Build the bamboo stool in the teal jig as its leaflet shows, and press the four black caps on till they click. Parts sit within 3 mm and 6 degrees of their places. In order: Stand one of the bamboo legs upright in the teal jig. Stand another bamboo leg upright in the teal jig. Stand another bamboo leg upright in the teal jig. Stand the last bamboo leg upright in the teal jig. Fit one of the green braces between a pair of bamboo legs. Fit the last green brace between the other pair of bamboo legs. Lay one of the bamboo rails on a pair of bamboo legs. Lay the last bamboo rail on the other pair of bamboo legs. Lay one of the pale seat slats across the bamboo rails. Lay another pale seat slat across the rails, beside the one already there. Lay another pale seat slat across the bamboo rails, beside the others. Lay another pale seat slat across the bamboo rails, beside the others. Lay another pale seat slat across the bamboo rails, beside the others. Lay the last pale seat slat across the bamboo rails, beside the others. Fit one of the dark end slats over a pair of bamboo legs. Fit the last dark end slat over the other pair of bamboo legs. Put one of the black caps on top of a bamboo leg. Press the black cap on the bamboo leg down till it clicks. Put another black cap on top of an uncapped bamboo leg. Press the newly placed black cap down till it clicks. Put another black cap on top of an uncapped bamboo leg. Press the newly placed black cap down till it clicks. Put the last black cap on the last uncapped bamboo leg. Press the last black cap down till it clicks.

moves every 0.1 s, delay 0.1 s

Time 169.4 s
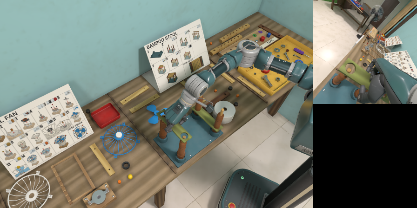C553 R522740399499600502421500439026t516518607i516574608m506544567r491540559l480539554e603694467

R500520500
R501519499
R501514499
R501508499
R500503499
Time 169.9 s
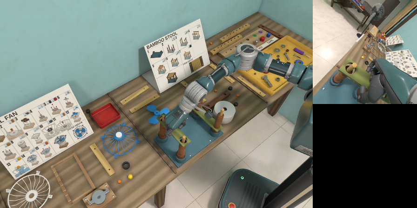C553 R522749399498600503421500439026t516518607i516574608m506544567r491540559l480539554e604699467

R501501499
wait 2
R500500499
R500502499
R501504499
R501505499
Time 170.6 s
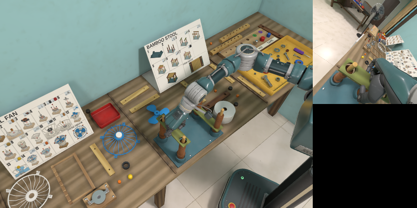C553 R522750399498600503421500439026t516518607i516574608m506544567r491540559l480539554e604700467

R501505499
R501504499
R501503499
R501502499
hold
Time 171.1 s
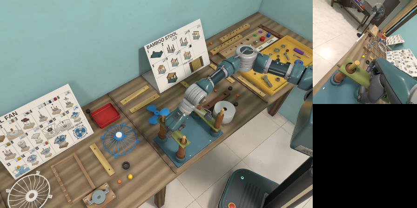C553 R522753399498600503421500439026t516518607i516574608m506544567r491540559l480539554e604701467

hold
R500501499
R500505499
R501511498
R501518499e499507498
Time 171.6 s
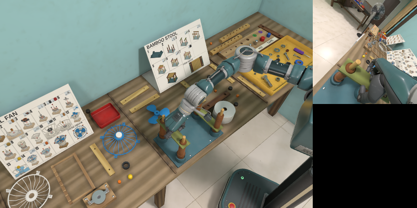C553 R522754399498600503421500439026t516518607i516574608m506544567r491540559l480539554e604702467

R501525499
R500527499
R501528498
R501528499
R501527499
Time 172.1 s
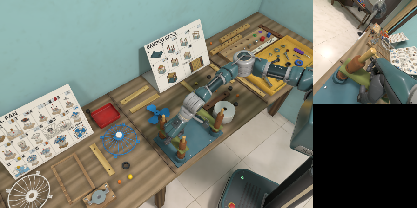C553 R522770399498600503421500439026t516518607i516574608m506544567r491540559l480539554e604710465

R501522499
R501515499
hold
R501502499
hold
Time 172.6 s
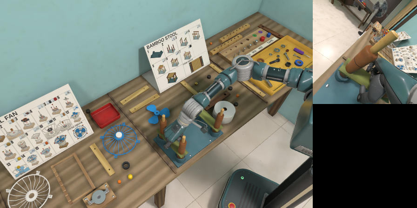C553 R522777400498600503421500439026t516518607i516574608m506544567r491540559l480539554e604714464

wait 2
R500501499
R500503499
R501504499
R501504499
R501504499e499500498
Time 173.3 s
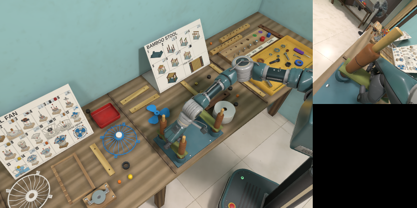C553 R522779400498600503421500439026t516518607i516574608m506544567r491540559l480539554e604715464

R501505498e499499498
R501505499
R501499499
hold
hold
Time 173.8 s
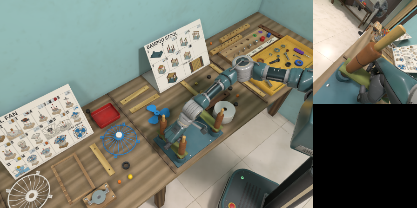C553 R522779399498600503421500439026t516518607i516574608m506544567r491540559l480539554e604714464

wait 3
R501500500t500506499i501494499l500499500
Rt500502500i500498500l500499500
Rt500499500i500501500l500501500
Rl500501500
Rt500498500i500501499
Rt500497501i500502500
Rt499495503i499505503m500500501r500500501l501500501
Rt499496504m500500504r500500502l500500503
Rt499499502m500500505
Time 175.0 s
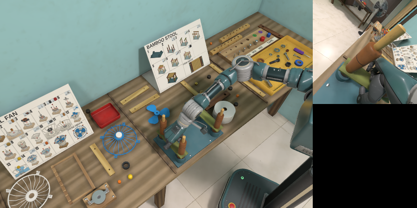C553 R522779400498600503421500439032t516514608i516578609m506544567r491540559l479539554e604714464

Rm500500505r500500502l500500503
Rm500500504r500500502l500500503
Rl500500502
Rr499500502
Rr499500502l500500501
hold
R500500498r500500502
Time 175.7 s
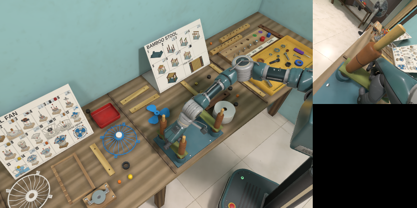C553 R522779400498600503421500439034t515513610i515581611m506544574r490540564l478539559e604714464

hold
hold
hold
R501495499
R501489499
R501478499
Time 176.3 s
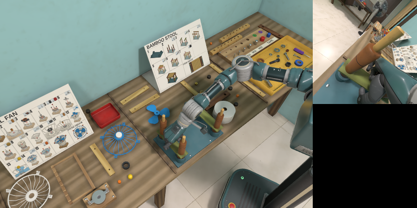C553 R522778399498600503421500439034t515513610i515581611m506544574r490540566l478539560e604714464

R501468499
R500457499
R501449499
R501446499e498471503
R501446501e499469503
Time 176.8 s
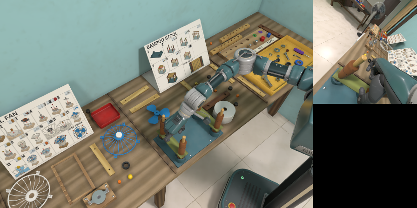C553 R522757399497600503421500439034t515513610i515581611m506544574r490540566l478539560e604705467

R502450507500502499500e501472505
R505456515500504499500
R507464526499506500500
R510473536499509500500
R512480544500511500500
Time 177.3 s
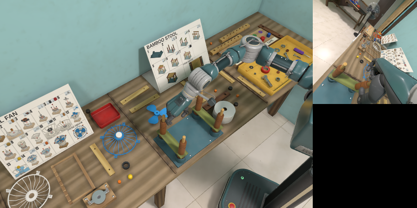C553 R524733408498600502417499445034t515513610i515581611m506544574r490540566l478539560e607691472

R513485548500512500500e526490527
R514489551500512499500e529491527
R514492551500513499500
R513495551500513500500
R513497551500512500500
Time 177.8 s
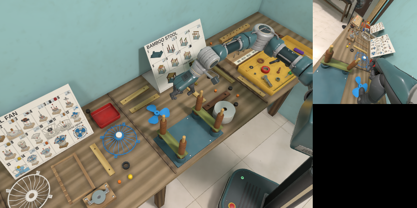C553 R532727435498600502406499466034t515513610i515581611m506544574r490540566l478539560e622687487

R514498552500512499500
R514498551500513499500e527499516
R512498545500512500500e524499513
R510498538500509500500e520500510
R508499527500506500500e515500507
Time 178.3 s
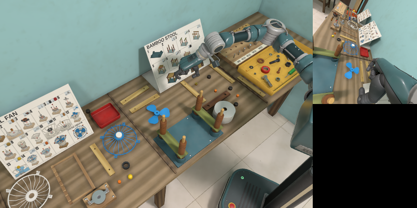C553 R539726462499600501401499487034t515513610i515581611m506544574r490540566l478539560e637687496

R505498516501504500500
R502499506501502500500
hold
hold
hold
Rt500499501i500501502m500500501
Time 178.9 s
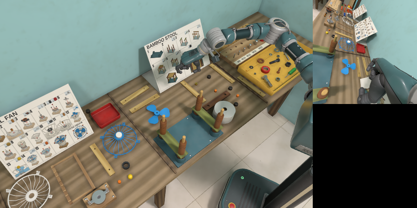C553 R540726469499600502400499492034t515513610i515581611m506544574r490540566l478539560e642687498

Rt501495506i501506508m500501511
Rt502488512i503515513m499513534
Rt501480512i504521511m499543548
Rt498480507i507516505m500558538
R501499499t501487501i506507500m501544517
Rt499495499i504502499m501525501
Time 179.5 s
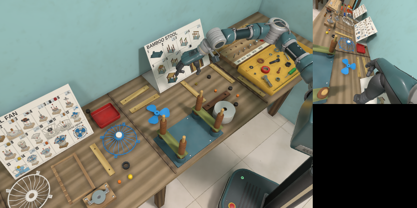C553 R540726469499600502400499492084t516493624i520604625m505580624r490540566l478539560e642687498

Rt500498499m501510499
hold
hold
Rm500501500 B501498499
B503493494
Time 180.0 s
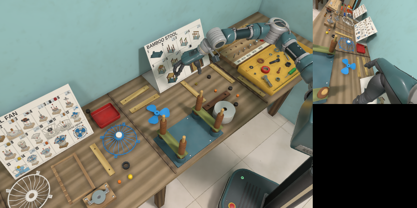C553 R540725469499600502400499492096t515488623i523602626m506606625r490540566l478539560e642687498

B506485487
B509476479
B512468473
B515462468
B517456463
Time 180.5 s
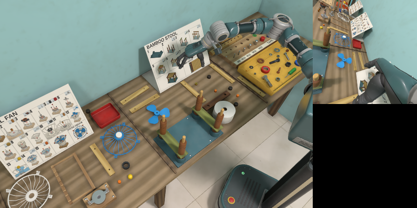C553 R547725486500600502400500498096t515488623i523602626m506606625r490540566l478539560e650687510

B518452459
B519449457
B519448456
B519448456
B518449457
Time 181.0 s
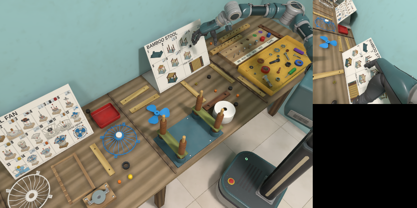C553 R574726535500600502401499515096t515488623i523602626m506606625r490540566l478539560e682687544

B518452460
B516457463
B514463468
B512469474
B510476480
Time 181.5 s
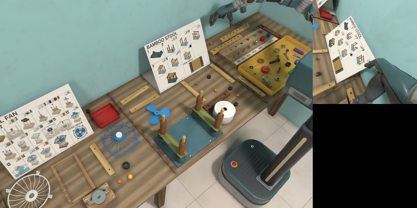C553 R599726569500600502404499527096t515488623i523602626m506606625r490540566l478539560e704687561

B506484486
hold
hold
hold
hold
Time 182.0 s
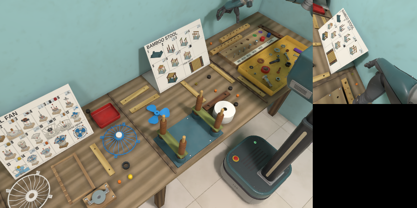C553 R609725579500600502405499532096t515488623i523602626m506606625r490540566l478539560e713687567

hold
hold
hold
hold
hold
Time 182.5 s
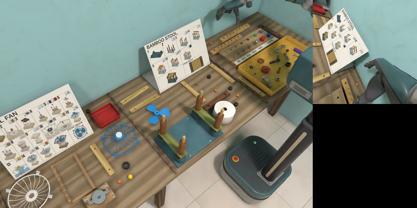C553 R608726579500600502405499532096t515488623i523602625m506606625r490540566l478539560e713687567

hold
hold
R501500500t500502501i501502500m500499500
R504500503500501500500t500513502i501496500m500494500
R508501509500503500500t500518502i500490500m500488500
R514503517500505500500i500488500m500488500
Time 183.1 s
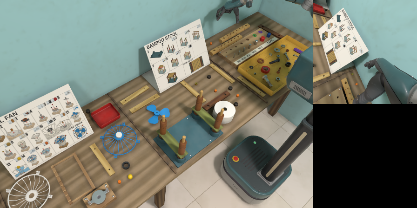C553 R609726580500600502405499533092t516495624i524600626m506602625r490540566l478539560e715687567

R521505526500506500500t499511500i500489500m500488500
R527506534500508500500t499511500i500489500m500488500
R530507539500510500500t500511500i500489500m500488500
R532507541500510500500t500504500i500490500m500488500e519502498
R532508540500510500500t500502500i500495500m500495500
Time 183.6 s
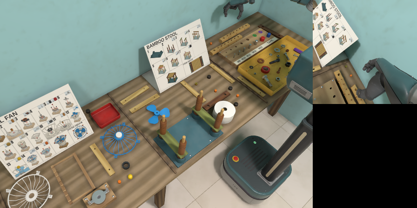C553 R621729595500600501410500544056t515513625i524583626m506584625r490540566l478539560e723690566

R531510539500511500500t500502500i500497500m500495500
R530514538500510500500m500498500
R527521535500510500500i500497500
R524528531500510500500t500506499i500495499m500496499r500500499l501501498
R522535528500511500500t500501500i500499500m500499500r500500501l501500500e505510499
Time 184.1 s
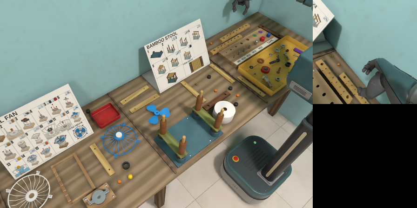C553 R638736617500600500420500560045t515516625i524577626m506577625r490540566l478539560e731693565

R521540526500511500500i500501500
R519542524500510500500t500498500r500500501l500500501
R518544523501509500500m500501500
R514545521501508500500i500501500
R509545518500507500500
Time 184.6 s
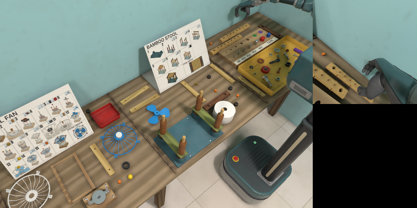C553 R649758632500600500433500574043t515518624i524576625m506576625r490540566l479539560e731700565

R503541513
R499535509501502500500e482515501
R498525505
R499516502
R499507499
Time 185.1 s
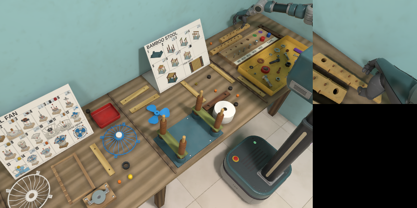C553 R651778639500600500438500579044t515517624i524576625m506576625r490540566l479539560e724709565

hold
hold
hold
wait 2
R499498498
hold
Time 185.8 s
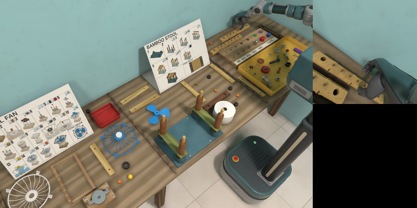C553 R651780639500600500438500579044t515517624i524576625m506576625r490540566l479539560e723710565

hold
hold
R500505497500501500500
R500512495
R500519495
R500521496
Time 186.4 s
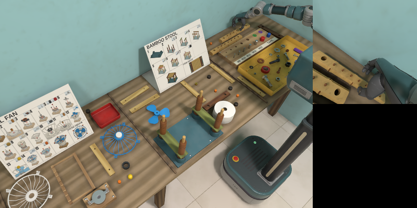C553 R651783639500600500439500579044t515517624i524576625m506576625r490540566l479539560e723711565

R500517497
R500510498
R500504498
hold
hold
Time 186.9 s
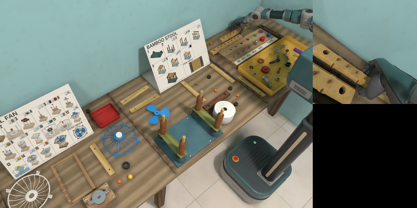C553 R651791638500600500439500579044t515517624i524576625m506576625r490540566l479539560e721715564

Rt500503500i500497500m500498500
Rt500505500i500495500m500495500
Rt500505500i500495500
Rt500505500i500495500m500495500
Rt500504500i500495500m500495500
Rt500499500i500495500m500495500
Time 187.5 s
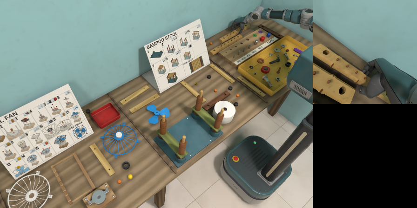C553 R651791638500600500439500579032t515523625i524570626m506570625r490540566l479539560e721715564

Rt500501500i500499500m501500500
Rt501514497i499494498m500495498r500500498l500500499
Rt502528492i499489497m500491496r500500497l500500497
Rt503535487i498484495m499485494l501500497
Rt503533488r500500497
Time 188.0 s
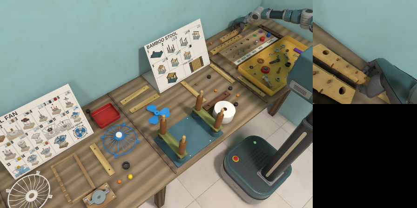C553 R651791638500600500439500579029t515525624i524568625m507569625r490540564l478539558e721715564

Ri498482495m499483494r500500497l501501497
Rt504532488
Rr500500497
Rr500501497l500500498
Rl501498500
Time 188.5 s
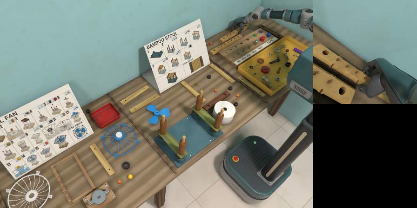C553 R651791638500600500439500579028t515525624i524568626m507568625r490540560l479540554e721715564

hold
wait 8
R500496498
R500491498
R501480497
R502471496
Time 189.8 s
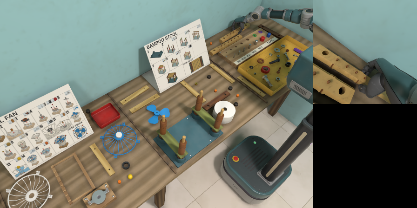C553 R651789638500600500439500579028t515525624i524568626m507568625r490541559l479538554e722714564

R503461494e513480502
R502454490
R499452484
R495456477
R489461470
